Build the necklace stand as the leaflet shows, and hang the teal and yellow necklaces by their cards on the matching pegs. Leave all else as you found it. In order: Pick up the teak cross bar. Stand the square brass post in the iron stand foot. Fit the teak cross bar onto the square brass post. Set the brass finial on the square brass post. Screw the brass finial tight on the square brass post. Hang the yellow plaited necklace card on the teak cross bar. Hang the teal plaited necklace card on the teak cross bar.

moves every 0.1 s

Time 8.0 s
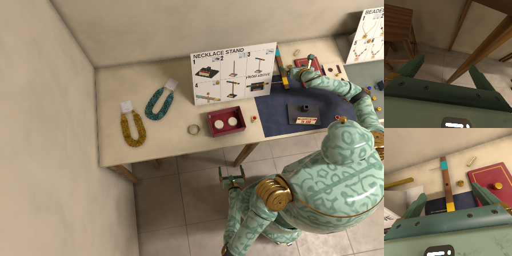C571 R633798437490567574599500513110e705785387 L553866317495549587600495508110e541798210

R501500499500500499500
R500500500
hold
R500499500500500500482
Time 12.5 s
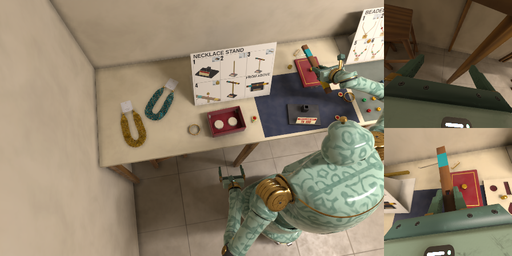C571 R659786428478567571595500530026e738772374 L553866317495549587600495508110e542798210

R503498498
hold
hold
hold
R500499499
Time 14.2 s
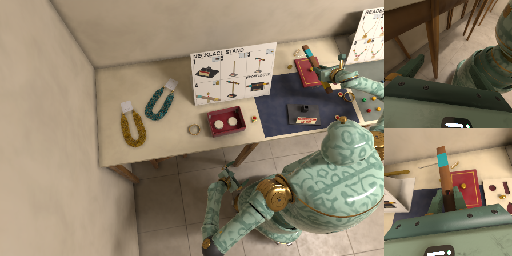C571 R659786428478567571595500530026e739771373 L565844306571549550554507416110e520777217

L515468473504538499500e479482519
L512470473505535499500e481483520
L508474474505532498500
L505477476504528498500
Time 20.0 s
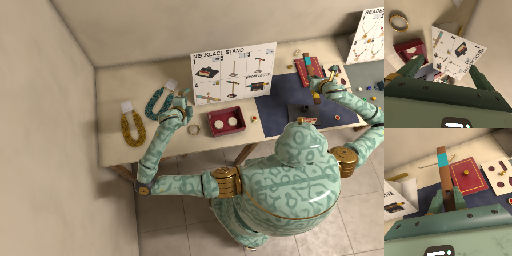C571 R649786414497567574600500504026e714771342 L494756368533567566493432573110e453762278

B517566451
B517564452
B516560455
B514555459
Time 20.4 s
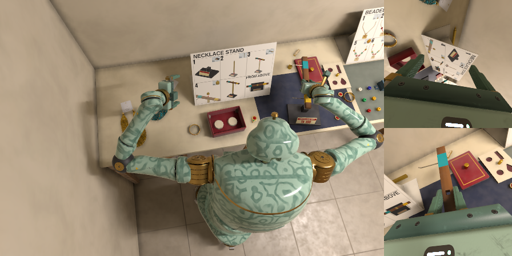C571 R642786408507567574600500490026e696771327 L482756384542567561503432573110e428763301

B512549463
B510542468
B508534475
B505525482
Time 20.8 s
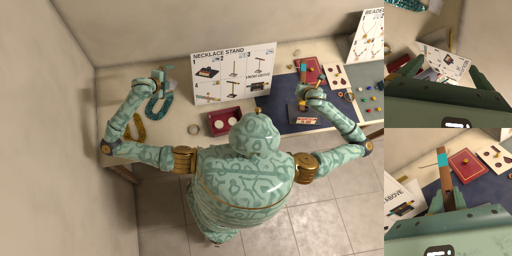C571 R638786405514567573598500481026e683771319 L476756395547567557510432573110e414763319

B503515489
B501506495
hold
hold
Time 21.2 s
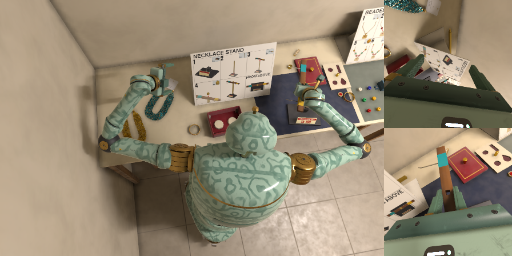C571 R637786404515567573598500480026e680771317 L476756396548567556511432573110e411763323

hold
hold
hold
L500501501500500499495
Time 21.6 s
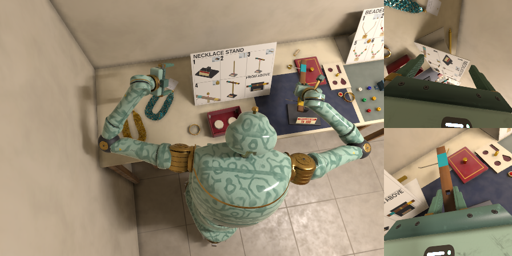C571 R637786404515567573598500480026e680771317 L476756396548567556511432572109e411763323

L500507510498501494500
L500514521496502488490
L501522532494502481500
L502528540492502476490
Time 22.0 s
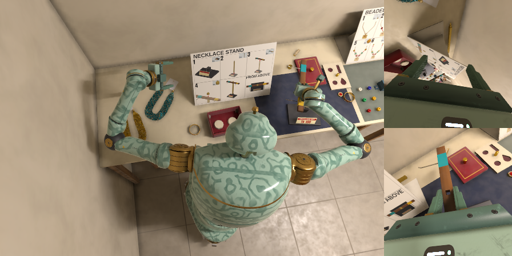C571 R637786404515567573598500480026e680771317 L476763407564559550499437577084e414772328

L504533545489502477500e524542530
L507535546487501481491e528532535
L512537545485498489500e528519538
L517538543482497497492e529507541
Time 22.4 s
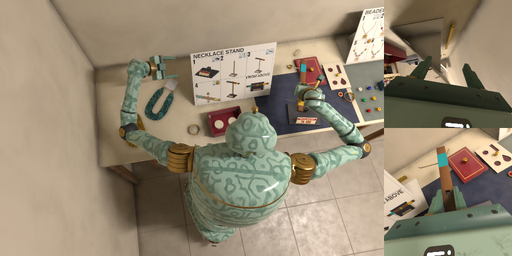C571 R637786404515567572598500480026e680771317 L480779427577552537486456589067e425786342

L522539540479496505500e532496545
L525539538478495511492
L525538535478495515500
L523535533478495515496
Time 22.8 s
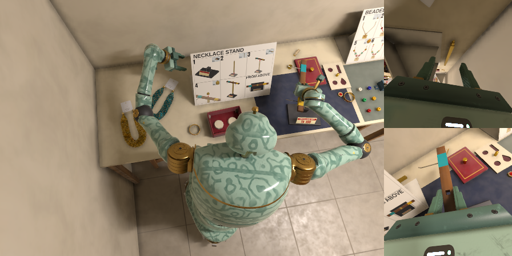C571 R637786404515567573598500480026e680771317 L491796443566573520486486598055e441782362

L518528527482496512500
L513520519488497509500
L506510510494498506500
hold
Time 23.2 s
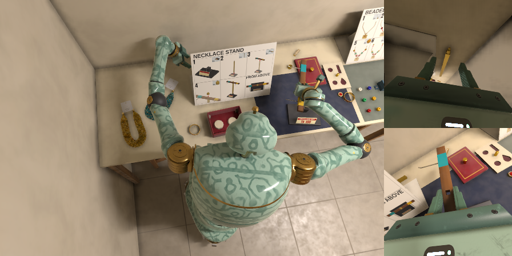C571 R637786404515567573598500480026e680771317 L496803450557582509484501599056e458774374

L499499500
hold
hold
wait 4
L500498499
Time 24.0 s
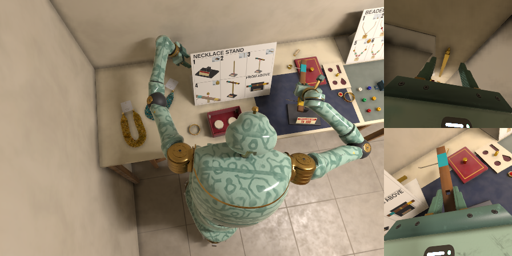C571 R637786404515567573598500480026e680771317 L496803450557582509484500599056e458774374

hold
hold
hold
L509506501500500500493
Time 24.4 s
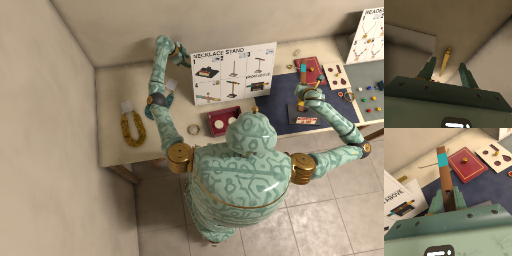C571 R637786404515567573598500480026e680771317 L496803450557582510484500599056e457774374

L519513502500500500483
L525517503
L526517504500500500496
L523517503
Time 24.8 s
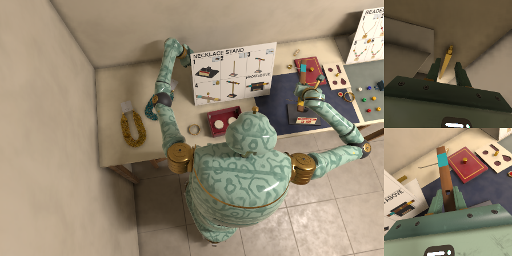C571 R637786404515567572598500480026e680771317 L507811452557582509484500599035e463777376

L519516502
L514514502
L509512501
L507511500
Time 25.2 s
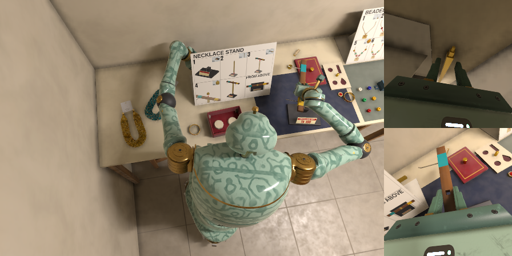C571 R637786404515567573598500480026e680771317 L512817453557582509484500599035e468779377

L505510500
L503505500
L501501500
hold
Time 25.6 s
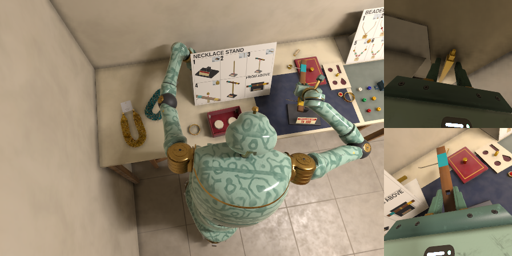C571 R637786404515567573598500480026e680771317 L514819453557582509484500599035e470780376

L500499499500501500465
hold
L500499500500500500500
hold
hold
